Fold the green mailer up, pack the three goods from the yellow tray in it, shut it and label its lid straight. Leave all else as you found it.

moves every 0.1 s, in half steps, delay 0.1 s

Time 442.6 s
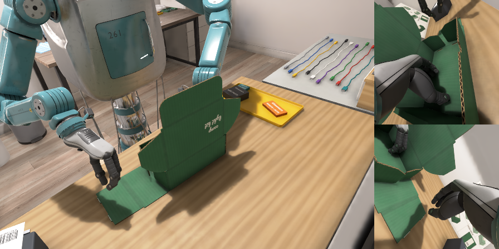C537 R441616347503596473580481443014t515532625i521561625m504562625e360595407 L495634390500600499531500595065t515494624i521413625m504414625e521551473

R487516453519556491500 Lm499496501
R489520453519556489500 Li500498500
R489530455517554491500 Li500497500m500498501
R493556463515544493500 Lt500495500i500501500m500501500
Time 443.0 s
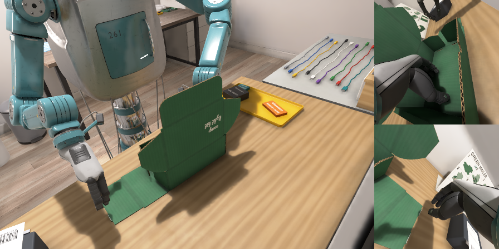C537 R439621338502599486549487414014t515532625i521561625m504562625e372599409 L495634390500600499531501595066t515494625i521413626m504413625e521551473

R496576476510532495500 Lt500491500i499504500m500503500
R499570488504518498500 Lt500490500i499505500
R500550494
R500526498 Lt500491500i500504500
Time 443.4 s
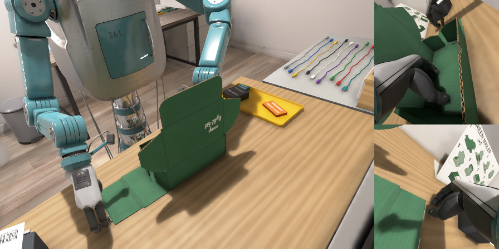C537 R438634335503599490535490407014t515533624i521561625m504561625e378601413 L495634390500600499531501595065t515494625i521414626m504414625e521551473

Li500503500
Rt500499500 Lt500493500m501501500
Lt500495500i500501500
R500506500 Lt500496500m501500500
R500476500 Lt500497500i500500499m500499500
